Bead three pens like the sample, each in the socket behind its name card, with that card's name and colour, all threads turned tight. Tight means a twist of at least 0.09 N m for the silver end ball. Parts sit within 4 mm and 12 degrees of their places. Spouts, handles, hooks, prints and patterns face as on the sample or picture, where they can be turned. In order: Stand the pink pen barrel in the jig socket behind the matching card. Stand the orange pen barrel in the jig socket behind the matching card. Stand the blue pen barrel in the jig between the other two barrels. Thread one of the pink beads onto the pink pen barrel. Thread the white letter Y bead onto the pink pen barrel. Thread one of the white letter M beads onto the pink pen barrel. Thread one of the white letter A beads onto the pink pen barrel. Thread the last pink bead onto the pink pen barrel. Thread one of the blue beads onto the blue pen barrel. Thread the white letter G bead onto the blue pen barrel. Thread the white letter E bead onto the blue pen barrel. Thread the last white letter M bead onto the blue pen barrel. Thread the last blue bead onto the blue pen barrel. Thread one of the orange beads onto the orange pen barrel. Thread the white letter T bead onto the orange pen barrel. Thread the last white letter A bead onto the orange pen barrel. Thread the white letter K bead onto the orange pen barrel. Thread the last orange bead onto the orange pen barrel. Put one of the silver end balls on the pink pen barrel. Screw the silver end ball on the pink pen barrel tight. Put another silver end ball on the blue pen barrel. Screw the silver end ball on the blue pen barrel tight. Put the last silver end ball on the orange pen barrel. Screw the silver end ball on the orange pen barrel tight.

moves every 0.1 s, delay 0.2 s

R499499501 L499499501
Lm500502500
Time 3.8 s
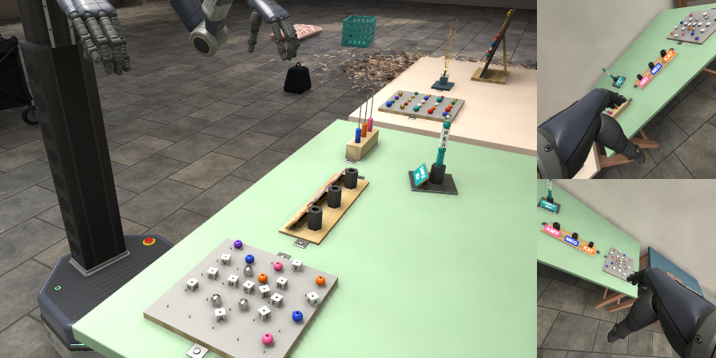C528 R426542453500600500574500432096t515488623i521606624m504606625r487607622l472604602e341529450 L498556538500600500426500568096t515512623i521394624m504394625r487393622l472396602e453560604

Li498500500m500519499r500511501l500502501
Li496500500m500544485r500542494l502524507
Li495500500m501554462r502563467l506554496
Lm502540457r503550448l507560468
Li498500500m502517470l505537455
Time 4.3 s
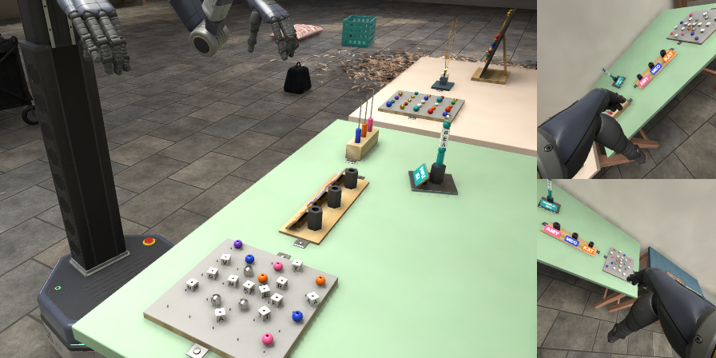C528 R426541453500600500574500432096t515488623i521606624m504606625r487607622l472604602e341529450 L498556538500600500426500568091t515512623i519394624m504417622r487411622l472403606e453559605

Lm501504488l501510465
Lm500501494l500500486
Lm500500495r500499495l500499494
Rm500498500
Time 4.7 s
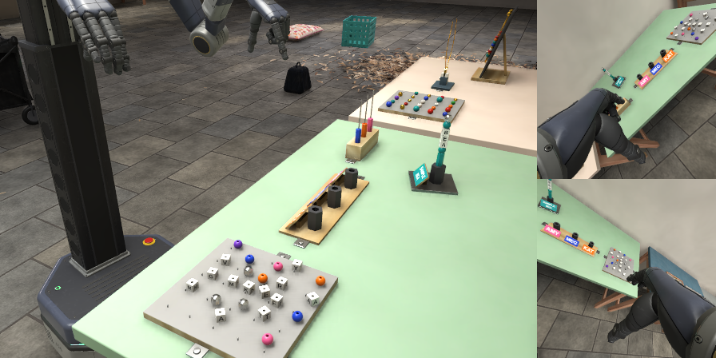C528 R426541453500600500574500432096t515488623i521606624m504606625r487607622l472604602e341529450 L498556538500600500426500568071t515512623i515395624m506456579r490461571l478462564e453559605

Ri498500500m500481499r500489501l500498501 Lr500500498
Ri496500500m500456485r500458494l502476507 Lr500500499
Ri495500500m502445462r502437467l506446496
Rm502460457r503451448l507440468
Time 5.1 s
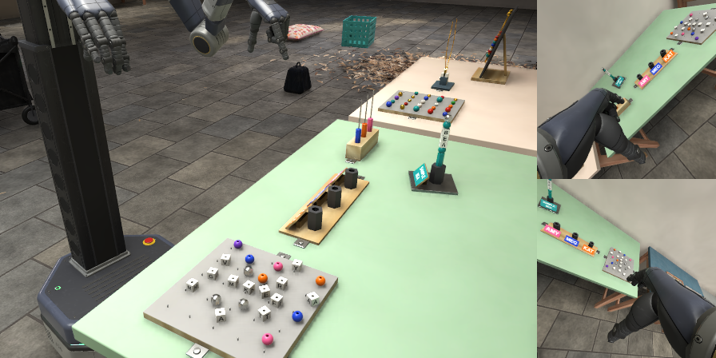C528 R426541453500600500574500432096t515488623i521606624m504600625r487604622l472604603e341529450 L498556538500600500426500568072t515512623i515394624m506456574r490460567l479461560e453559605

Ri498500500m502484470l505463455
Rm501496487l501490465
Rm500499494l500500486
Rm500500496r500500495l500501494
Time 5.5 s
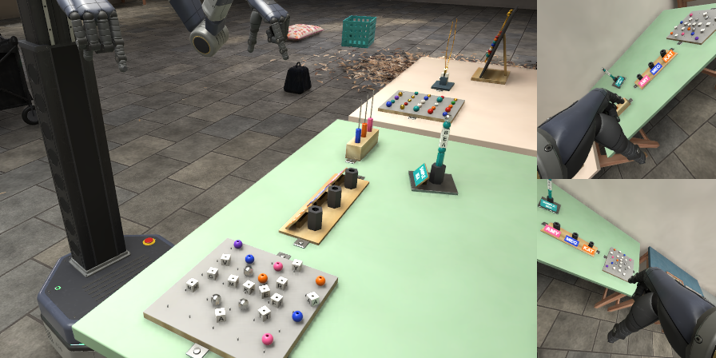C528 R426541453500600500574500432071t515488623i516604624m506544582r490540574l479538576e341529450 L498556538500600500426500568072t515512623i515394624m506456574r490460566l479461560e453559605

R499501501m500500497 L499501501
Re498499502 Le494497500
Re496496504 Le490494501
R499499500e495494505 Le488492501
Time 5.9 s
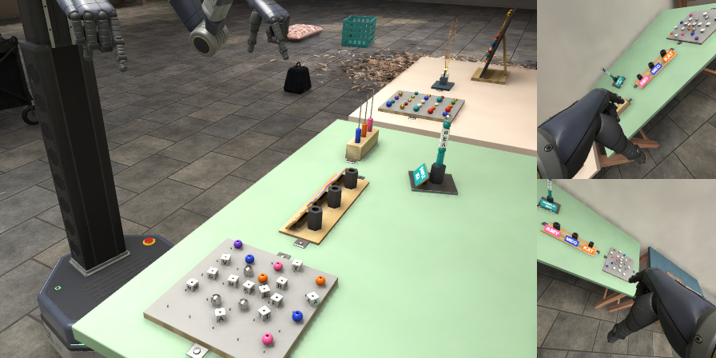C528 R426542454500600500574500432072t515488623i515606624m506544575r490540567l479539560e341529450 L498556538500600500426500568072t515512623i515394624m506456574r490460566l479461560e453560605

Re495494505 L499500500e488492500
R499499501e496494504 L499499500e490492500
Re498496503 Le493494500
hold
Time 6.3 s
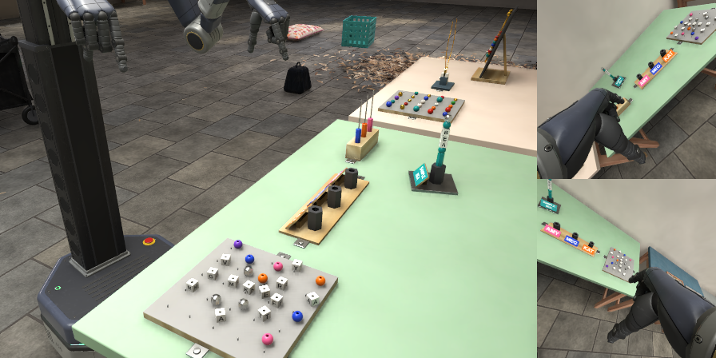C528 R426542453500600500574500432072t515488623i515606624m506543574r490540566l479539560e339527452 L498556538500600500426500568072t515512623i515394624m506456574r490460566l479461560e448557605

hold
hold
hold
B501500500
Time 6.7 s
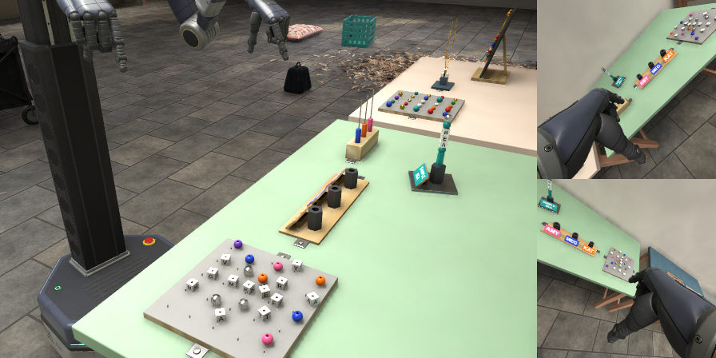C528 R426542453500600500574500432072t515488623i515606624m506543574r490540566l479539560e339526453 L498556538500600500426500568072t515512623i515394624m506456574r490460566l479461560e446555605

B506500502
B514500506
B523500510
B532500513
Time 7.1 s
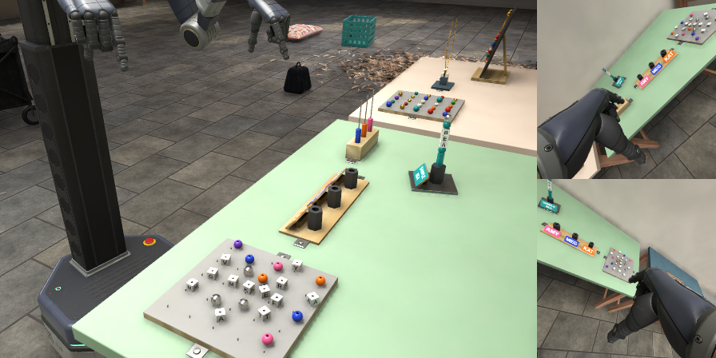C528 R427541453500600500574500433072t515488623i515606624m506543574r490540566l479539560e339526452 L498556538500600500426500567072t515512623i515394624m506456574r490460566l479461560e447555604

B540501516
B546501518
B550501520
B553501521
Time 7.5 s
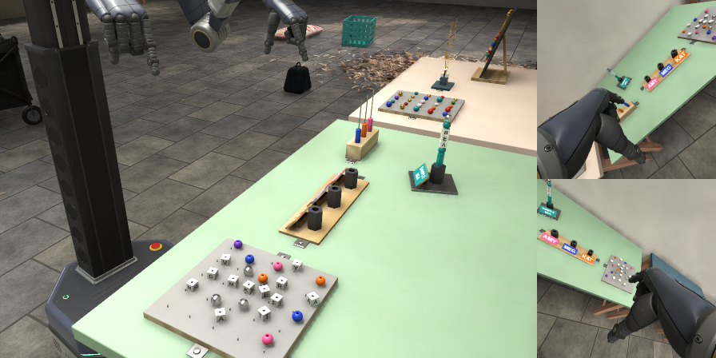C528 R447542444500600500577500436072t515488623i515606624m506543574r490540566l479539560e360526439 L514556533500600500423500564072t515512623i515394624m506456574r490460566l479461560e459555597

B554501522
B555501522
B554501522
B551501521
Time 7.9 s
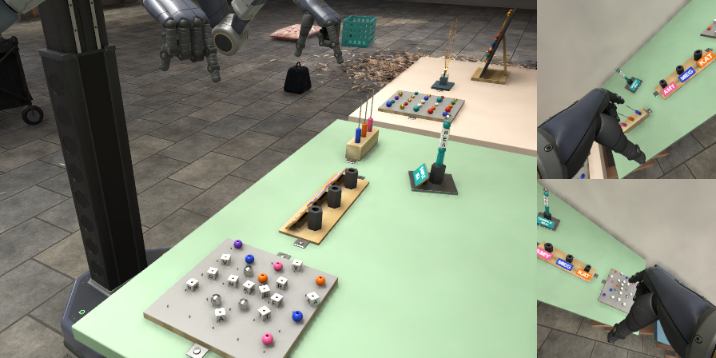C528 R469542436500600500581500441072t515488623i515606624m506543574r490540566l479539560e379526427 L531556528500600500419500559072t515512623i515394624m506456574r490460566l479461560e470555590

B547501519
B542501517
B535500514
B527500511
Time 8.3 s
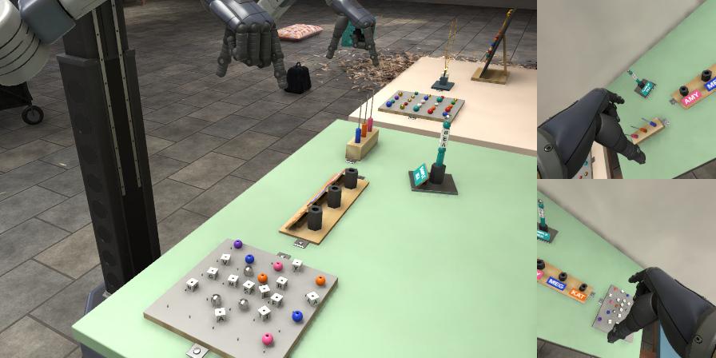C528 R494542428500600500584501446072t515488623i515606624m506543574r490540566l479539560e405526414 L550556524500600500416500554072t515512623i515394624m506456574r490460566l479461560e486555582

B519500508
B510500505
hold
hold
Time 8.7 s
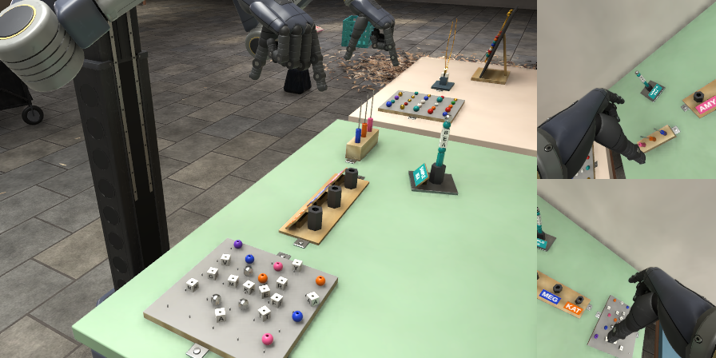C528 R506542425500600500586501449072t515488623i515606624m506543574r490540566l479539560e420526407 L559556522500600500414499551072t515512623i515394624m506456574r490460566l479461560e494555578

hold
hold
hold
R496503495501499499500t500504501i500496501 L504501507499503501500t500496501i500504501
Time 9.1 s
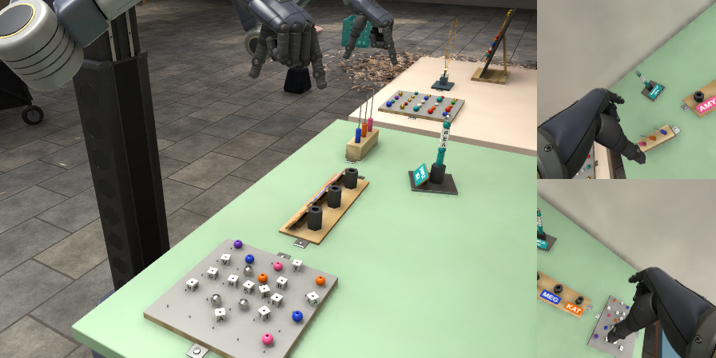C528 R506541425500600500586500449072t515488623i515606624m506543574r490540566l479539560e421526407 L559556523500600500414500551072t515512623i515394624m506456574r490460566l479461560e495555577

R489507491503496497500t500512501i500489501 L506502516498506502500t500488502i500511502
R479513484506493495500i500488501 L509514525497510503500t500489501i500512501
R472518477508491493500t500513500i500487500 L512528529496514503500t500488500i500513500
R468522471509489492500t500512500i500487500e444524530 L511540526495516504500t500490500i500511500
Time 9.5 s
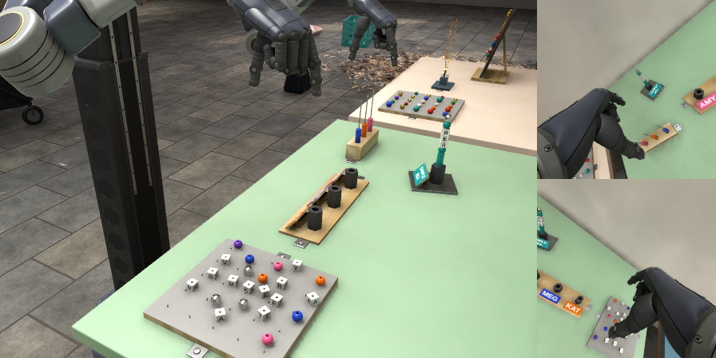C528 R504544422502600504588500453059t515496624i515597625m506543574r490540566l479539560e416528408 L561557527498600498418499557059t515504625i515403626m506456574r490460566l479461560e495555579

R467524468509489492500t500513500i500487500e451520532 L509547520495517505500t500489500i500512500
R467524467509489492500t500513500i500487500e463516531 L507551515496518505500t500488500i500512500
R468524468509488491500t500512500i500488500e474512527 L506550511496517504500t500489500i500512500
R469523470509489491500t500510500i500495500 L503540507496513503500t500490500i500512500
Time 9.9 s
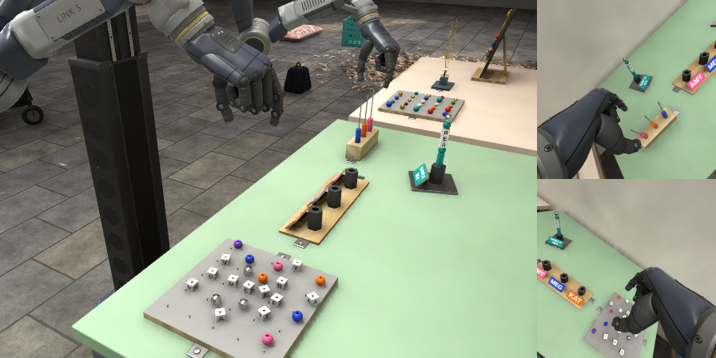C528 R489555408513597520595494468033t515513624i515578625m506543574r490540566l479539560e389540423 L566579537488599493437498577035t515489625i515420625m506456574r490460566l479461560e489557581

R471521473508490492500t500507500i500496500 L501529503497509502500t500491500i500505500
R478515480506492495500t500502500 L499517501499505501500t500491500i500505500
R486509487503494497500t500501500i500497500 L499508501500502500500t501492498i501511497m500500499r500500499l500500499
R493504495501497499500t501513497i501486497m500500498r500501498l500500498 Lt500498500i500503500m500500501r500499500l501500500
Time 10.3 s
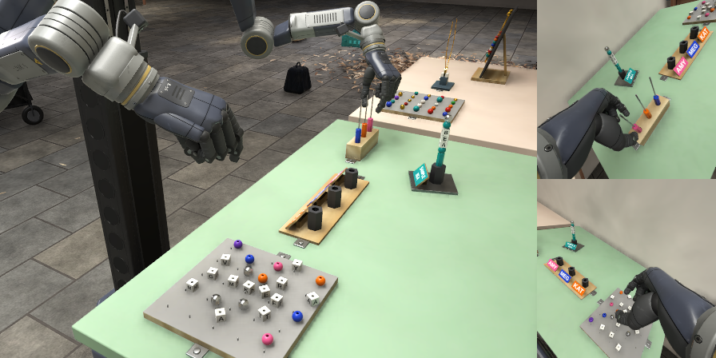C528 R478564397520592534597486480019t515523624i516571625m506543574r490540566l479539560e385543429 L567592539483598490449500586018t515477625i516430626m506457574r490460566l479461560e491556582

Rt500505499i500496499m500500499r500500499l501500500 Lt500492498i500507498m500500499r500500499l500500499
R499499501500500500500t500498501i499503501m500500501r500500501 Lt501481495i502516495m500500497r500500497l500500498
Rr500500501l500500501 L499500501t499501501i499497501m500500501r500500501l500500501
Lt499508502m500500502r500500501l500500501
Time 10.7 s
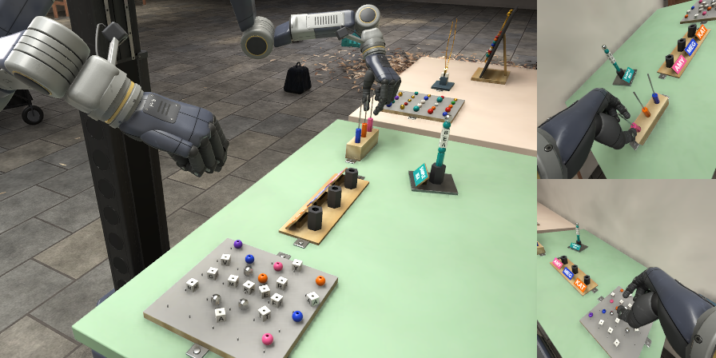C528 R476565395520591536597485483009t516530623i516564624m506543573r490540565l479539559e385543429 L567593539483598490449500586007t516470623i516438624m506457573r490460565l479461559e490556582

Lt499512503i498487503
Li499495501
Lt500501500i500499500
R499499502 L499499501
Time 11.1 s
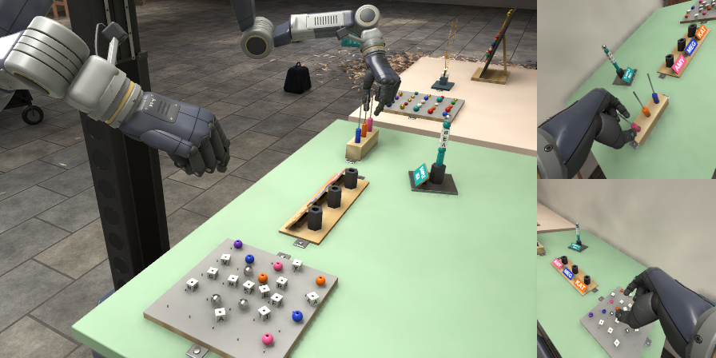C528 R476565395520591536597485483018t515524625i515570626m506543575r490540566l479539560e385543429 L566593539483598490449500586013t515473625i515433625m506457574r490460566l478461559e490556582

hold
hold
L499499501
hold
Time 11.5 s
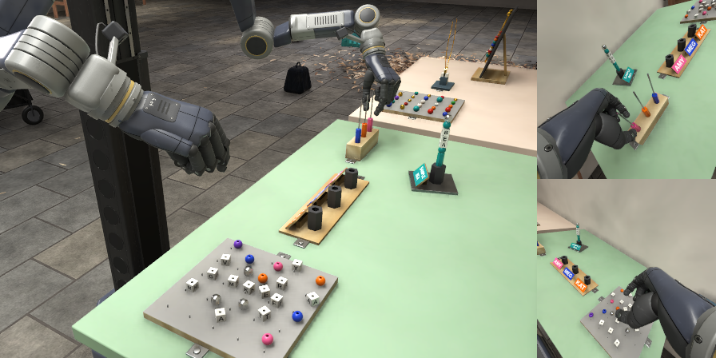C528 R476565396520591536597485483018t515524625i515570626m506543575r490540566l478539560e385543429 L566593539483598490449500586013t515473624i515433625m506457574r490460566l478461559e490556582

hold
L499506501
L499512500
L499515500
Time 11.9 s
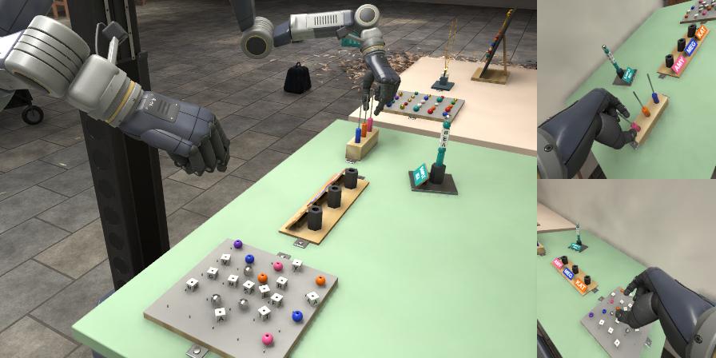C528 R476565396520591536597485483018t515524625i515570626m506543575r490540566l478539560e385543429 L566594539483598490449500586013t515473624i515433625m506457574r490460566l478461559e490556582

L500514501
L500510501
L499506500
L499503500
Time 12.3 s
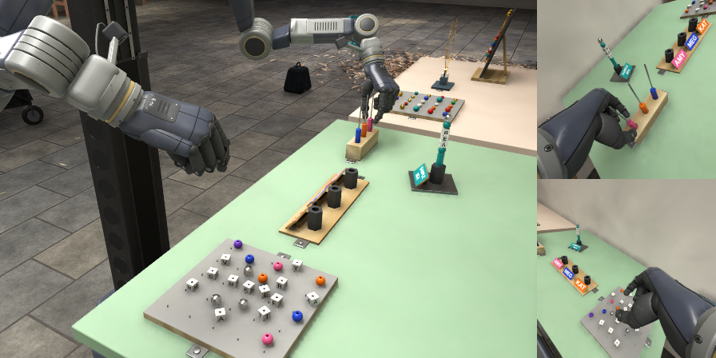C528 R476565396520591536597485483018t515524625i515570626m506543575r490540566l478539560e385543429 L566599539483598490449500586013t515473624i515433625m506457574r490460566l478461559e489556581

hold
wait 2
Lt500495500i500505500
hold
Lt500495500i500505500
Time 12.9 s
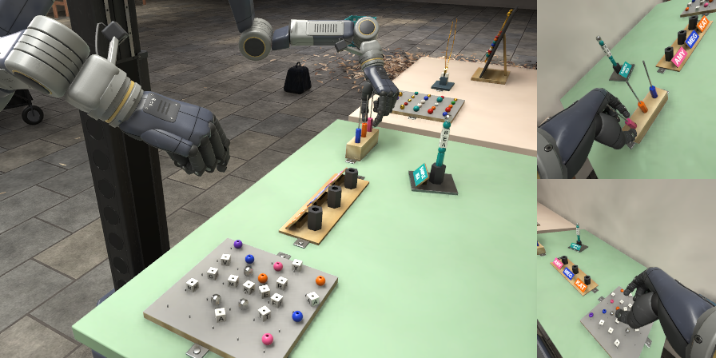C528 R476565396520591536597485483018t515524625i515570626m506543575r490540566l478539560e385543429 L566601539483598490449500586013t515473624i515433625m506457574r490460566l478461559e489557580

Lt500495500i500505500
Lt500496500i500505500
Lt500496500i501506500
Lt500499499i500502499
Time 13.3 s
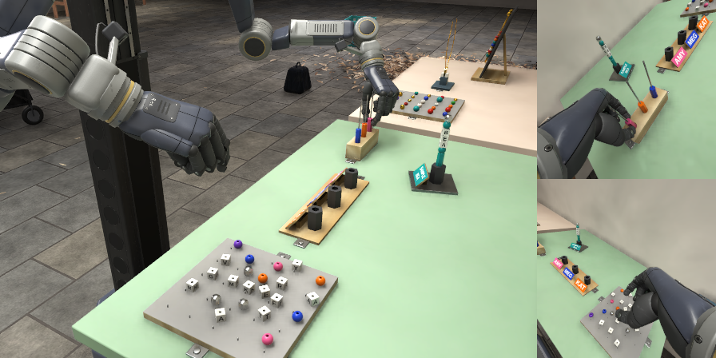C528 R476565396520591536597485483018t515524625i515570626m506543575r490540566l478539560e385543429 L566601539483598490449500586004t515467624i515439626m506457574r490460566l478461559e489557580

Lt501494498i501506498m500500499r500500499l500500499
Lt501491497i502509497m500500497r500500497l501500497
Li501508497
Lm500500497r500500497l501499497
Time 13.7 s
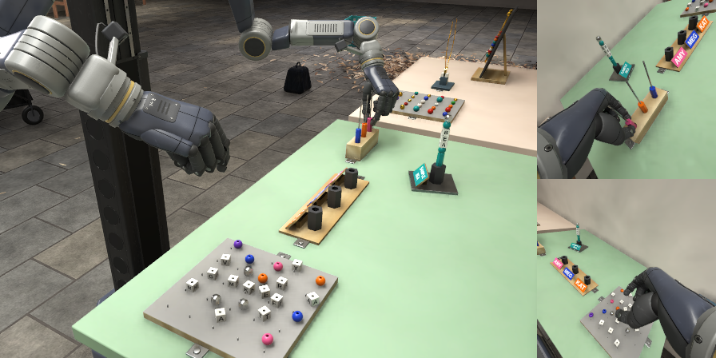C528 R476565396520591536597485483018t515524625i515570626m506543575r490540566l478539560e385543429 L566601539483598490449500586001t515466624i516442625m506456574r490460565l478461559e489557580

Lm500500497r500500497
Lt501491498m500500497r500500497l500500498
Lm500500497r500500497l500500498
hold
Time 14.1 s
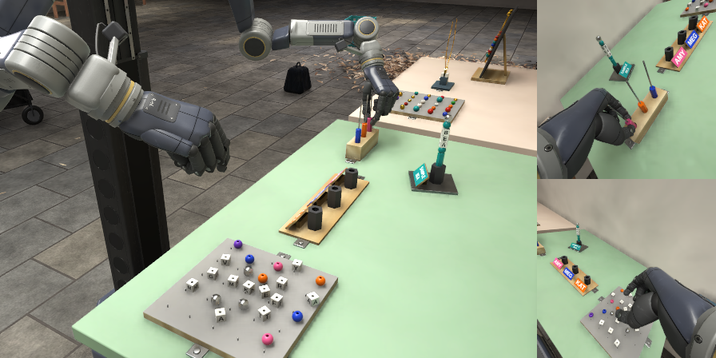C528 R476565396520591536597485483018t515524625i515570626m506543575r490540566l478539560e385543429 L566601539483598490449500586001t515465624i516442625m506456570r490460562l479460555e489557580

L499496501m500500497r500499497l500499498
L499491501
L500482501m500500497l500499498
L500471501m500500497r499499499
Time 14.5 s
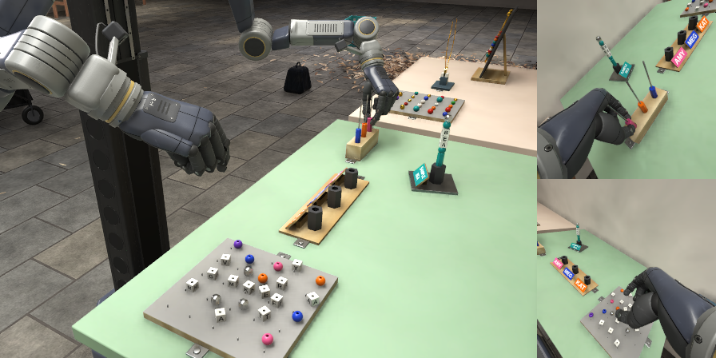C528 R476565396520591536597485483018t515524625i515570626m506543575r490540566l478539560e385543429 L566600539483598490449500586001t515465624i516442625m507456567r491460558l479460553e489557581

L500461496500501500500e510494508
L500455487e516492508
L500457475m500499499r500498499l500499499e519491503
L499464464499501500500e521492497
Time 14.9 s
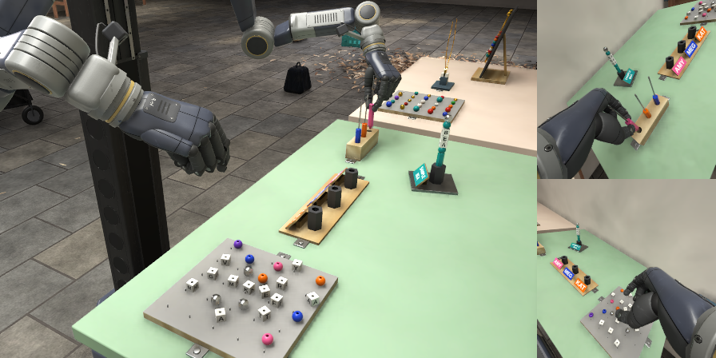C528 R476565396520591536597485483018t515524625i515570626m506543575r490540566l478539560e385543429 L567589538483598491449500586001t515465624i516442625m507456564r490459557l478459551e491555582

L496473456e520493493
L493480451
L489486450500501500500
L485492450
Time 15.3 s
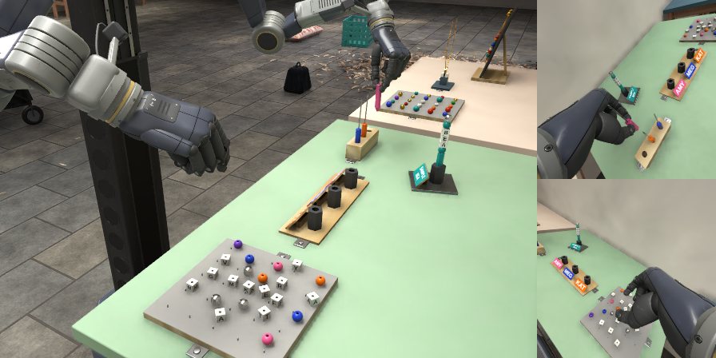C528 R476565396520591536597485483018t515524625i515570626m506543575r490540566l478539560e385543429 L566573524483598491450500587001t515465624i516442625m507455563r490457556l478458550e500552582

L481498451
L478503452
L475509454
L472515457499501500500e497503486
